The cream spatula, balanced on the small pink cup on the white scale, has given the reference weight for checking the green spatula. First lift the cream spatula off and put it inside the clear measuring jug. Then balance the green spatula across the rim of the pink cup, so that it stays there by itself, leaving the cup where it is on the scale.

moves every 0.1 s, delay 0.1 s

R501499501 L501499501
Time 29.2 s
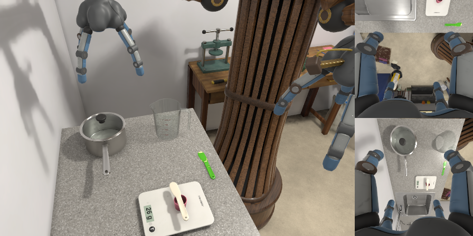C539 R447594428500600500585500448195t500390679i609500679m500609679r391500679e437541531 L574588345500600500414500552195t500610679i610500679m500390679r390500679e667537388

Li503500499r497500499
Li513500495r487500495
Li523500489r477500489
Li529500483r471500483
Li523500484r477500484
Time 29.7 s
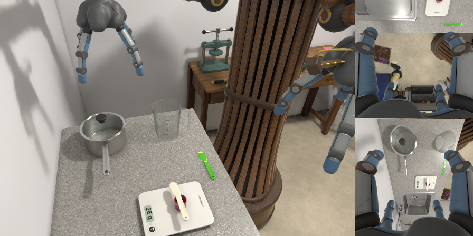C539 R447594428500600500585500448195t500390679i609500679m500609679r391500679e437541530 L574588345500600500414500552195t500610679i626500672m500390679r374500672e667537388

Li514500489r486500489
Li507500494r493500494
hold
Lt500499500m500501500
R495499505 L498503502500503501500t500494500m500506500
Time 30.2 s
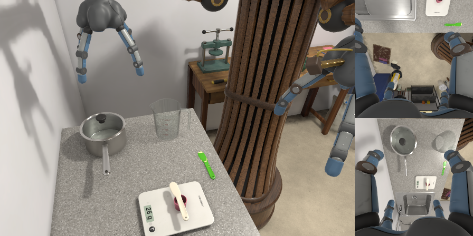C539 R447594428500600500585500448195t500390679i609500679m500609679r391500679e437541530 L574588345500600500414500552195t500610679i645500658m500390679r355500658e667537388

R487499510 L494508502500507501500t500489500m500512500
R480500513 L489514503500511502500t500489500m500511500
R476500515 L484520504500514503500t500491500m500511500
R479500514 L482523503500516503500t500494500m500511500
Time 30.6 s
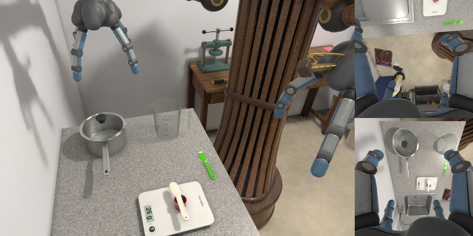C539 R442594431500600500585500448195t500390679i609500679m500609679r391500679e436542534 L571591345498600501420498560178t500599679i646500658m500401679r354500658e666541387

R484499511 L482523503500518504500t500495500m500511500e488519491
R491499507 L482523502500518504500t500495500m500511500
L483523502500517504500t500493500m500511500
R501499501 L483523503501517504500t500492500m500511500
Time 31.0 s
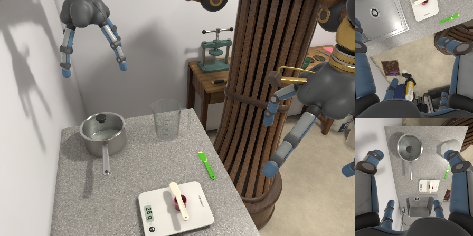C539 R434594436500600500585500448195t500390679i609500679m500609679r391500679e435542539 L562602346494600502439495579158t500592679i646500658m500414679r354500658e663549383

L483522503500517504500t500492500m500511500
L483523503500517504500t500492500m500511500
L482523503500517504500t500492500m500512500e484518494
L482523502500517504500t500492500m500512500
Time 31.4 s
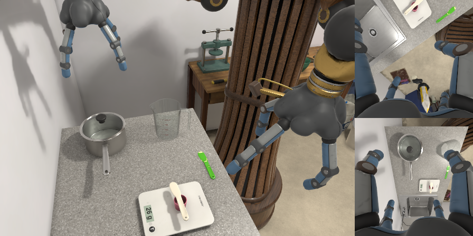C539 R434594435500600500585500448195t500390679i609500679m500609679r391500679e435542539 L554613348489599506464491593135t500582679i646500658m500427679r354500658e658559380

L482522503500518504500t500492500m500512500
L483523503500517504500t500492500m500512500
L483523502500517503500t500490500m500512500
L483523502500517503500t500489500m500513500
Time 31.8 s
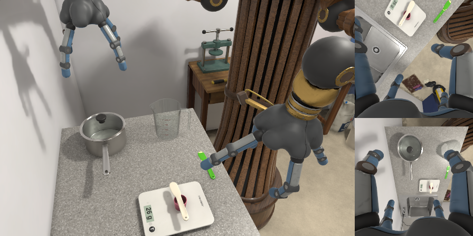C539 R434594436500600500585500448195t500390679i609500679m500609679r391500679e435542539 L545623348486599510491489599111t500572679i646500658m500441679r354500658e652567379

L482523503500517504500t500488500m500513500e481517498
L482523503500517504500t500488500m500506500
L482522502500517504500t500487500m500505500
L483522502500517504500t500487500
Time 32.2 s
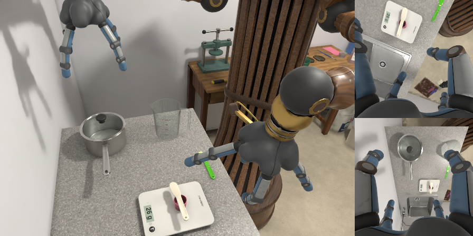C539 R434594436500600500585500448195t500390679i609500679m500609679r391500679e435543539 L536634349484598515519488598083t500558679i646500658m500455679r354500658e645575378

L483523503500517504500t500497499m500506499
L483523503500517503500t500491496i495500504m500516494r505500504
L482523502500517503500t500496500i501500500m500500499r499500500e474514503
L482523502500517504500t500492499i498500502m500506498r502500502e473512503
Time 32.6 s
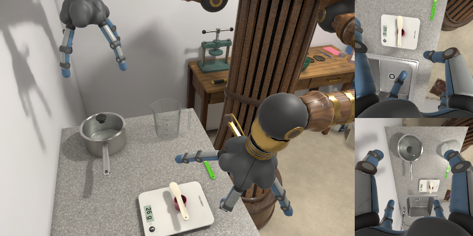C539 R434594436500600500585500448195t500390679i609500679m500609679r391500679e435542539 L528645351484597520545489588066t500547678i645500658m500461678r355500658e636584378

L482523503500517504500t500503502i503500498m500491503r497500498
L482523503499517504500t500501500m500497501
L482522502499517504500t500501501m500494502
L483523502500517503500
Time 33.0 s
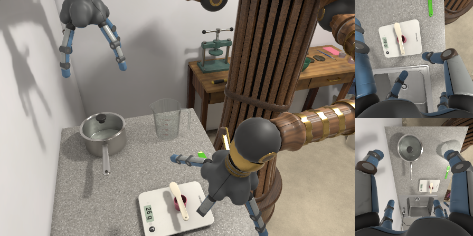C539 R434594436500600500585500448195t500390679i609500679m500609679r391500679e435542539 L519656352485596525568492573064t500544678i646500658m500460678r354500658e625589380

L483523502500517503500
L482523503500517504500
L482522503499517504500
L484521503499516503500
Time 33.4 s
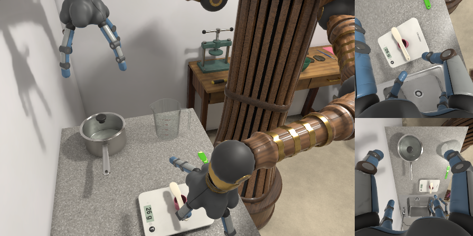C539 R434594436500600500585500448195t500390679i609500679m500609679r391500679e435542539 L511666352487594530586495551065t500543679i645500658m500458679r355500658e611595384

L486518502499514503500
L489514502499511503500
L493510502499508502500
L497505501499504501500
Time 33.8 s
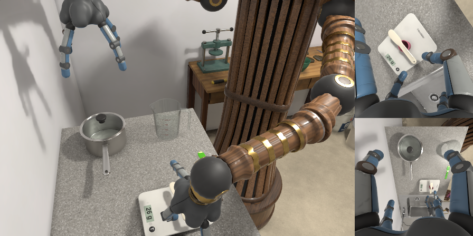C539 R434594436500600500585500448195t500390679i609500679m500609679r391500679e435542539 L504675353490594533595499531065t500543679i645500658m500458679r355500658e597598389

hold
hold
hold
L502499502500500500500
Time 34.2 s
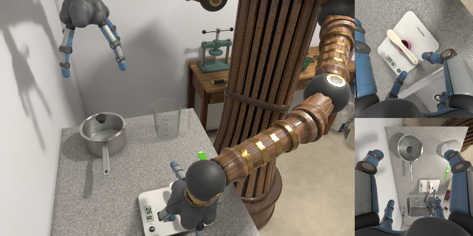C539 R434594436500600500585500448195t500390679i609500679m500609679r391500679e435542539 L502676353491594533596500527065t500543679i645500658m500458679r355500658e595599391

R502499501 L502499502
R503498501
hold
hold
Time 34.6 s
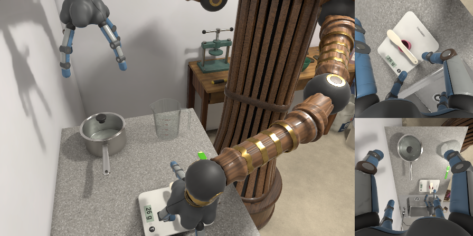C539 R434594436500600500585500448195t500390679i609500679m500609679r391500679e435542539 L502677353491594533596500527065t500543679i645500658m500458679r355500658e595599391

R502499501
L502503502t500494500m500506500
L501508504t500488500m500512500
L501510505t500488500m500512500
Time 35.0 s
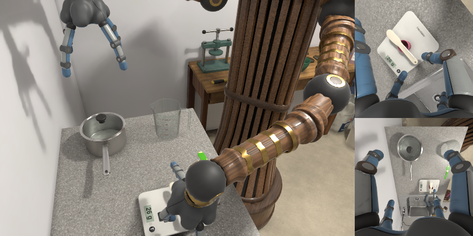C539 R434594436500600500585500448195t500390679i609500679m500609679r391500679e435542539 L502678354491594533596500527060t500540679i645500658m500460679r355500658e595599391

L501510505t500489500m500512500e491502505
L502510505t500494497i499500500m500509496r501500500
L502508504t500498500i501500499m500502500r499500499
L502507504t500497499m500504498r499500499
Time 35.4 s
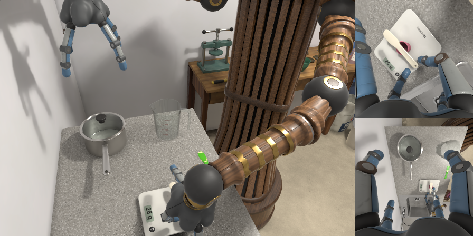C539 R434594436500600500585500448195t500390679i609500679m500609679r391500679e435542539 L502683355491594533596500527033t500527677i643500660m500474677r357500660e594601391

L501506504t500490496i501500499m500514494r499500499
Lt500501500i503500497m500499500r497500497
Lt500495498i501500499m500508497r499500499
Lt500505503i504500496m500493504r496500496
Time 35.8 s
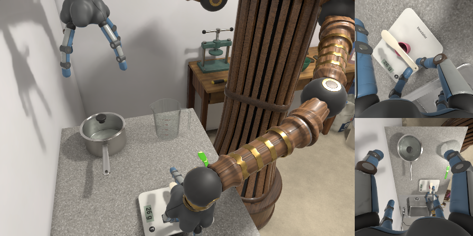C539 R434594436500600500585500448195t500390679i609500679m500609679r391500679e435542539 L502685356491594533596500527024t500523676i642500661m500480675r358500661e594603392

Lt500498499i503500498m500503499r497500497
Lt500493497i499500501m500510495r501500501
Lt500502502i504500496m500496503r497500497
L503499502i503500497m500493504r495500496
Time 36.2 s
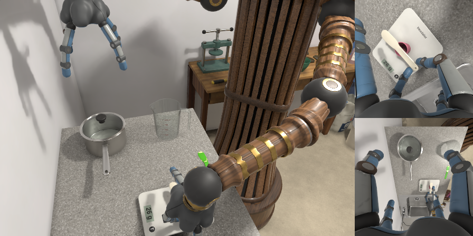C539 R434594436500600500585500448195t500390679i609500679m500609679r391500679e435542539 L502685356491594533596500527015t500519675i643500661m500484674r360500663e594603392

L504498502m500490505
L504498502i505500496
Lt500501500r495500496
Li503500497
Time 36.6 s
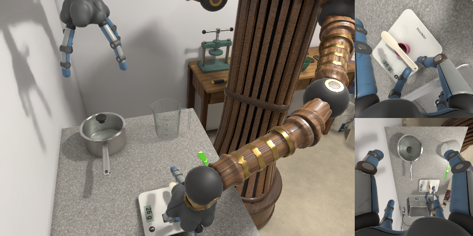C539 R434594436500600500585500448195t500390679i609500679m500609679r391500679e435542539 L502685356491594533596500527031t500525679i644500659m500475679r357500660e596603391

Lr498500498
Lt500496500m500503500
L501499501t500495500m500505500
L500499501t500495500
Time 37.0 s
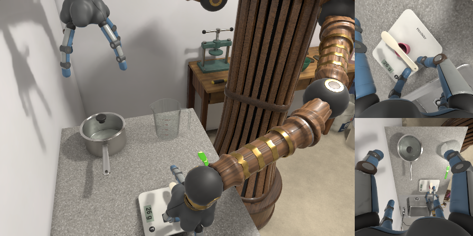C539 R434594436500600500585500448195t500390679i609500679m500609679r391500679e435542539 L502685356491594533596500527029t500524679i646500658m500475679r354500658e596603391

L501499501t500495500m500505500
Lt500495500m500505500
Lt500495500m500505500
Lt500495500m500506500
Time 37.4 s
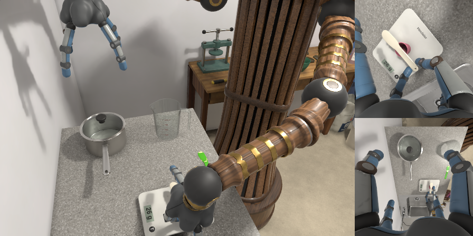C539 R434594436500600500585500448195t500390679i609500679m500609679r391500679e435542539 L502685356491594533596500527017t500518679i646500657m500481679r354500658e595603392

Lt500497498i499500501m500505497r501500501
Lt500495496i493500506m500510494r506500505
Lt500494496m500510493r507500506
Lt500492496i492500506m500510494r508500506
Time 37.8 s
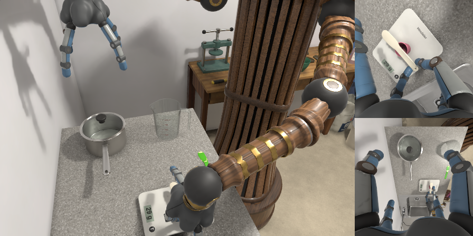C539 R434594436500600500585500448195t500390679i609500679m500609679r391500679e435542539 L502685356491594533596500527015t500517679i643500660m500483679r357500660e595603392

L502497501i492500506m500509496r508500506
L502490501i492500506r508500506
L502482502t500493497i492500505r508500505
L501479507499500500500t500494497i492500505m500511494r508500505
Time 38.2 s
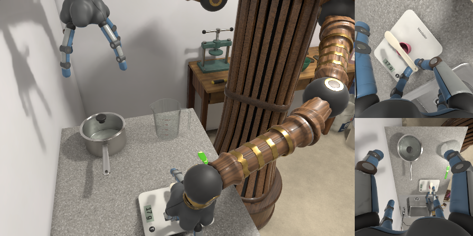C539 R434594436500600500585500448195t500390679i609500679m500609679r391500679e435542539 L502682356491594533596500527014t500516678i633500668m500482680r366500667e595602391

L500479514498499499500i492500505r508500505
L500478525495498497500i492500505r508500505e513489493
L499477534493496496500i491500505r509500505e515487492
L499474541492495495500e511485494
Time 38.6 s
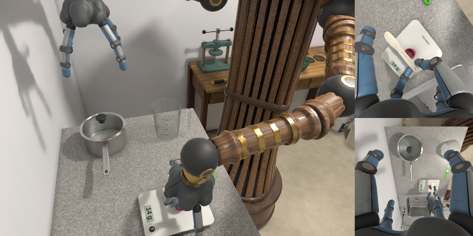C539 R434594436500600500585500448195t500390679i609500679m500609679r391500679e435542539 L501673364493596526596499530014t500516679i624500673m500482679r376500673e602598387

L498472546492495495500e504481496
L497471549492495494500i496500501m501511495r504500502e494477499
L497471548491495494500e486478502
L497471548491495494500e481478505
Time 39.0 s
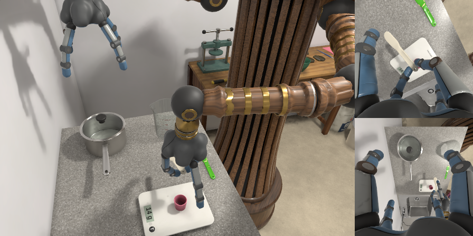C539 R434594436500600500585500448195t500390679i609500679m500609679r391500679e435542539 L500661384499599511592497538014t500516679i617500676m500482679r382500676e606589384

Re500502495 L497471549492495494500e477475508
L497472549491495493500e471475511
L497471548491494493500e468475514
L496471548491494494500
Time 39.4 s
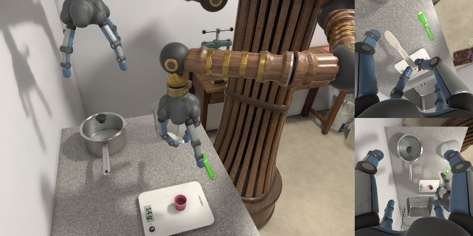C539 R434594436500600500585500448195t500390679i609500679m500609679r391500679e435542539 L499649405508600496588495546014t500516679i616500676m500482680r383500677e599577387

L497473549490494493500
L497475551489494492500e458471527
L496476551489494493500e455461534
L496478552489494493500e455454542
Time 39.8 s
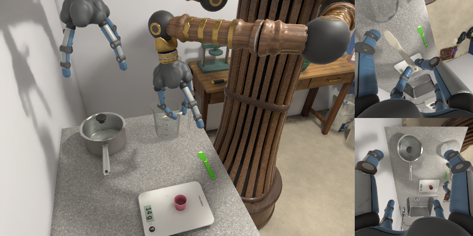C539 R434594436500600500585500448195t500390679i609500679m500609679r391500679e435542539 L498637426518596481583496556014t500516679i616500676m500482680r384500677e583565396

L497481553488493492500e454465547
L497484550488493492500e455484546
L497487546489493492500e459491546
L498491537491494494500e467487544
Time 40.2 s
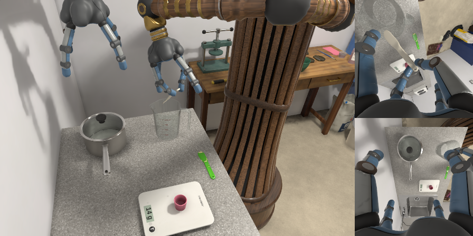C539 R434593436500600500585500448195t500390679i609500679m500609679r391500679e435542539 L497630448532588466576498565014t500516679i616500676m500482680r384500677e564549416

L499493527493496496500e477491534
L501495515496498498500e486499519
L502498505
hold
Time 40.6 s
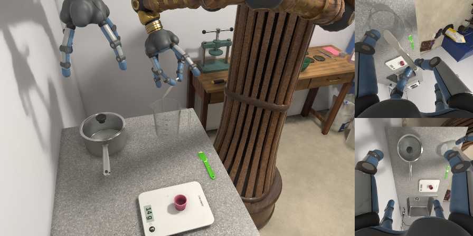C539 R434593436500600500585500448195t500390679i609500679m500609679r391500679e435542538 L496627458538583459572501569014t500516679i616500676m500482680r384500677e555545430

hold
hold
hold
L501499502
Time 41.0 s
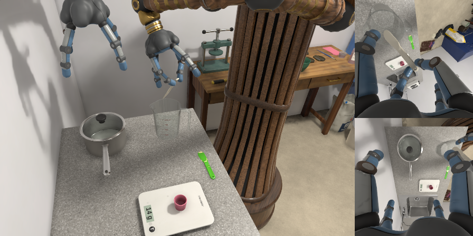C539 R434594436500600500585500448195t500390679i609500679m500609679r391500679e435542538 L497627458538583460572500569014t500516679i616500676m500482680r384500677e555545430

L501500501
Lt500495497i500500501m500512493r501500500
hold
hold
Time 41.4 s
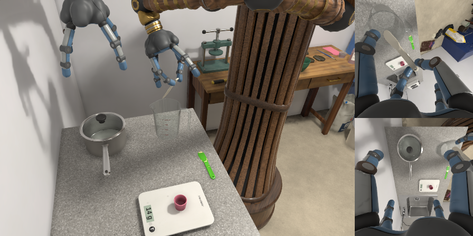C539 R434594436500600500585500448195t500390679i609500679m500609679r391500679e435542538 L496627458538583460572500569014t500516679i616500677m500482679r384500677e554545430

hold
L499510503t500493497i499500500m500510495
L496521505
L494525506500500499500e487519510
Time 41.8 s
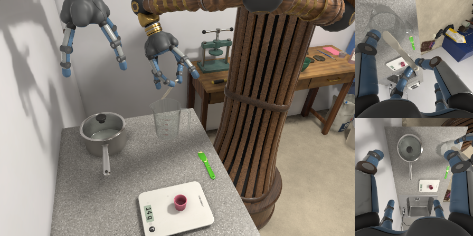C539 R434593436500600500585500448195t500390679i609500679m500609679r391500679e435542538 L495631459538583460572500569014t500517679i615500677m500483678r385500677e554546431

L492525508e486511516
L491522512e486505520
L490520513e486509519
L492521511e488516514
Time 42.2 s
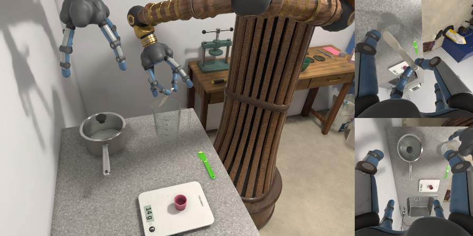C539 R434594436500600500585500448195t500390679i609500679m500609679r391500679e435542538 L491641463540583460572499569014t500517679i615500677m500483679r385500677e548551437

L495524507e491518509
L499526503
L501527501
L501526501
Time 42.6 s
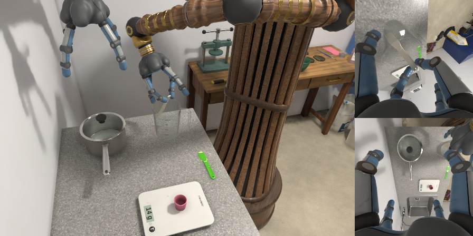C539 R434594436500600500585500448195t500390679i609500679m500609679r391500679e435542538 L489653466539583460572499569014t500517679i615500677m500483679r385500677e544558441

L501525501
L501523502e495516505
L501519502e496512505
L502510501
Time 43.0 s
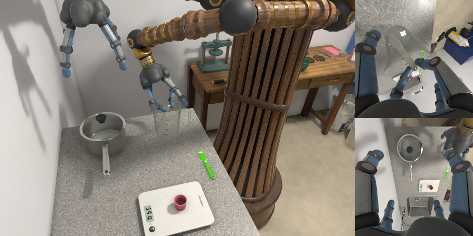C539 R434594436500600500585500448195t500390679i609500679m500609679r391500679e435542538 L488664466539583460572499569014t500517679i615500677m500483679r385500677e543565442

L502502500t500494497i503500499m500506497r497500499
Lt500496498i508500496m500504498r492500496
Lt500495498i511500495r489500495
Li511500494m500505498r490500494
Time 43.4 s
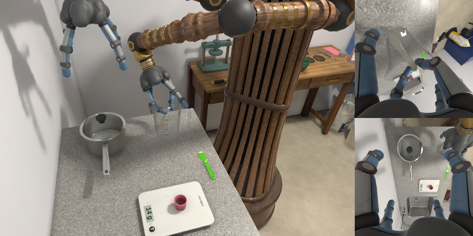C539 R434594436500600500585500448195t500390679i609500679m500609679r391500679e435542538 L488666466539583460572500569015t500517679i620500675m500482679r380500675e542567443

Li508500495r492500495
hold
L502499500
Lt500497498i502500499m500507497r498500499
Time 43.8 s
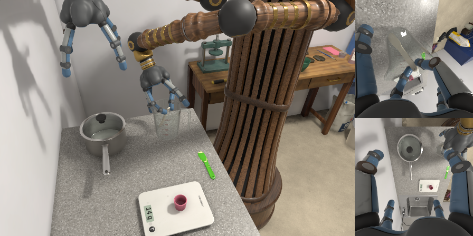C539 R434594436500600500585500448195t500390679i609500679m500609679r391500679e435542538 L488666466539583460572500569015t500516679i629500670m500481680r371500670e542567442

hold
hold
Lt500498499m500503498
Lt500499500i499500500m500499500r501500500
Lt500501500m500498500
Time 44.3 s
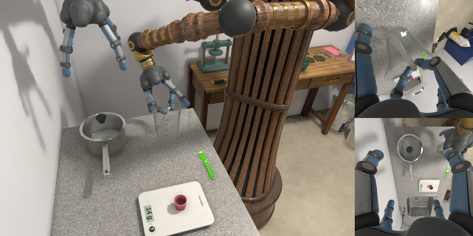C539 R434594436500600500585500448195t500390679i609500679m500609679r391500679e435542538 L488666466539583460572500569016t500517679i631500669m500482680r369500669e542567442

Lt500501500m500498500
Lt500502500m500498500
Lt500503500m500497500
Lt500504500i505500497r495500497
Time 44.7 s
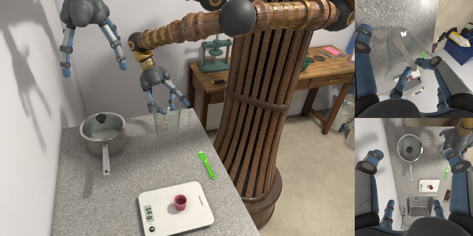C539 R434594436500600500585500448195t500390679i609500679m500609679r391500679e435542538 L488666466539583460572500569020t500519680i630500669m500479680r370500669e542567442

Li509500494m500499499r489500493
Li512500491r488500491
Lt500500499i509500493r490500493
Li507500495r494500495
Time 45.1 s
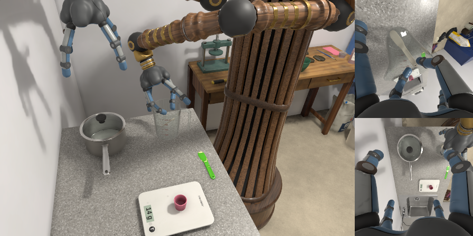C539 R434594436500600500585500448195t500390679i609500679m500609679r391500679e435542538 L488666466539583460572500569024t500522680i639500663m500478679r360500662e542567442

Lr496500497
L502493500i503500498
L502482500r496500497
L501471501i501500499r497500497
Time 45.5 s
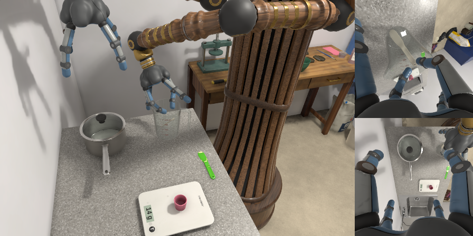C539 R434594436500600500585500448195t500390679i609500679m500609679r391500679e435542538 L488664466539583460572500569024t500522679i645500658m500478679r356500660e543566442

L502464501e502481502
L502461501e503477503
L502463501
L501469500
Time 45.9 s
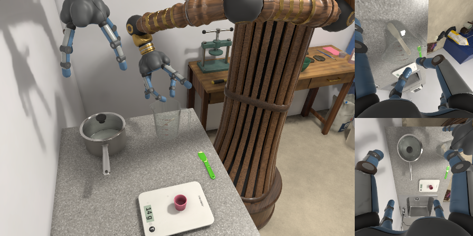C539 R434594436500600500585500448195t500390679i609500679m500609679r391500679e435542538 L488648466538583460573500569024t500522679i646500658m500478679r354500657e545557441

L501477500
L501486500499500500500
L502494500
hold
